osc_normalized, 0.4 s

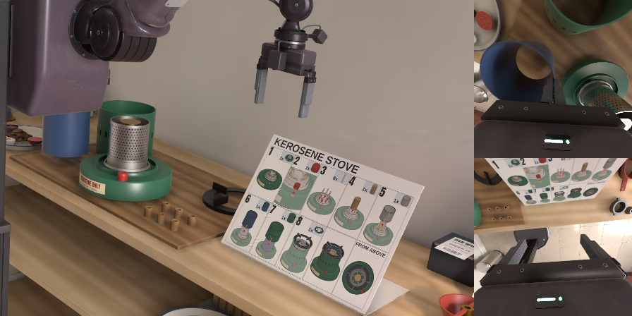R 391 -362 400, 0 0 -100, 0 -100 0, 110. L 463 414 196, 0 0 -100, 50 -86 0, 1. Base. Camera -718 -1236 703, 72 63 -29, 68 -72 12

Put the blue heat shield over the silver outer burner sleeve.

[0.000, -0.001, 0.000, 0.000, 0.000, 0.000, -1.00, 0.138, -0.175, 0.505, 0.000, 0.000, 0.000, 1.00, 0.000, 0.000, 0.000]
